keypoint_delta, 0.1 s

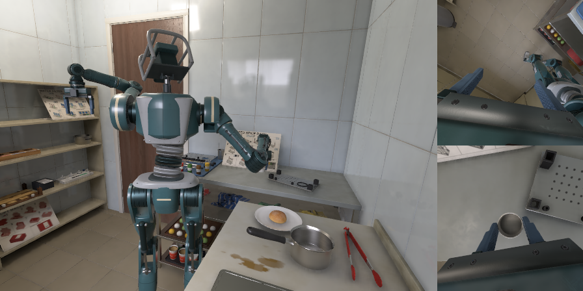R 288 428 1323, 7 94 32, 97 1 -23, 52. L -725 94 1142, 0 100 0, 100 0 8, 110. Base. Camera 519, 1 22 98, 100 -3 0

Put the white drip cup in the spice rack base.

R548503481507500496489500504 L500500500 B500500500
